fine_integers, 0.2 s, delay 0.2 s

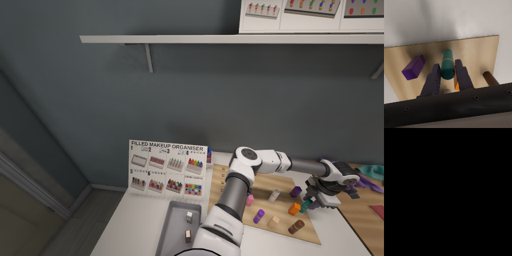R 600 -500 89, 0 0 -100, -100 2 0, 28. Base. Camera 258 9 711, 82 8 -57, 10 -99 0
59960,-50018,8938,-21953,22421,-4,2760,0,0,0

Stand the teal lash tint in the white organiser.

59955,-50018,9889,-21958,22416,-10,15,-3,-16,0
